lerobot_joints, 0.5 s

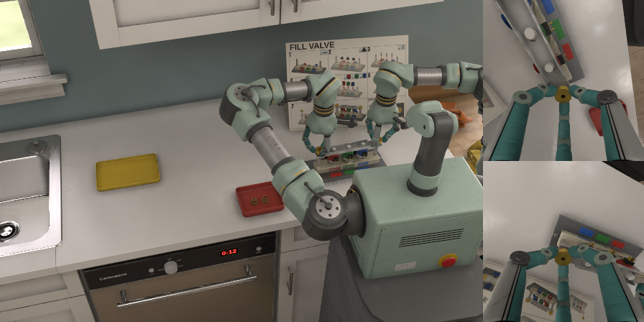R joints 102 26 -95 104 -114 107 138, 468 -86 105, 0 0 -100, 8 100 0, 20, tips 0 -18 146, 15 8 146, -17 9 146. L joints 110 29 -105 109 -103 95 -124, 455 106 105, 0 0 -100, -99 -16 1, 20, tips 0 18 146, 16 -10 146, -16 -7 146. Torso joints 371. Base. Camera -814 535 1312, 72 -10 -69, -16 -99 -2
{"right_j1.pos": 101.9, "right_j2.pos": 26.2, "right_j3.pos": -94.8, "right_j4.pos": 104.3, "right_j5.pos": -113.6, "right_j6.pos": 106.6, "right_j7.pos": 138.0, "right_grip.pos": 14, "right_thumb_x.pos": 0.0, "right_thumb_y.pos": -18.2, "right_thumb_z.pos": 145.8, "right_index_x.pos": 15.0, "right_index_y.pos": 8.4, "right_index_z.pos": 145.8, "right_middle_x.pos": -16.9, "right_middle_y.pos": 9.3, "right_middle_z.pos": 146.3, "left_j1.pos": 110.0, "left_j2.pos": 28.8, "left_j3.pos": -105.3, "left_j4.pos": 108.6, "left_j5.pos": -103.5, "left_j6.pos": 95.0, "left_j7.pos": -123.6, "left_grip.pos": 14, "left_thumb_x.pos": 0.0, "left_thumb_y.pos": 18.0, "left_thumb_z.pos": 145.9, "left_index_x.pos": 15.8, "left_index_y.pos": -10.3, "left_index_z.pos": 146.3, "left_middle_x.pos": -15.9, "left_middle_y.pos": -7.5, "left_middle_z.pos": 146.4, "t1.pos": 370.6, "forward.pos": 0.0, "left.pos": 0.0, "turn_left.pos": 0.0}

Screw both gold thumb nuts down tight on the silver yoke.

{"right_j1.pos": 100.2, "right_j2.pos": 26.1, "right_j3.pos": -92.2, "right_j4.pos": 103.8, "right_j5.pos": -116.2, "right_j6.pos": 109.7, "right_j7.pos": 161.4, "right_grip.pos": 4, "right_thumb_x.pos": 0.0, "right_thumb_y.pos": -4.4, "right_thumb_z.pos": 139.1, "right_index_x.pos": -5.7, "right_index_y.pos": 2.8, "right_index_z.pos": 134.8, "right_middle_x.pos": 1.5, "right_middle_y.pos": -5.1, "right_middle_z.pos": 134.3, "left_j1.pos": 111.2, "left_j2.pos": 28.2, "left_j3.pos": -106.9, "left_j4.pos": 108.4, "left_j5.pos": -102.0, "left_j6.pos": 93.5, "left_j7.pos": -148.1, "left_grip.pos": 4, "left_thumb_x.pos": 0.0, "left_thumb_y.pos": 4.5, "left_thumb_z.pos": 139.3, "left_index_x.pos": -0.6, "left_index_y.pos": 1.1, "left_index_z.pos": 136.3, "left_middle_x.pos": 5.4, "left_middle_y.pos": -0.9, "left_middle_z.pos": 135.4, "t1.pos": 370.7, "forward.pos": 0.1, "left.pos": 0.1, "turn_left.pos": 0.0}
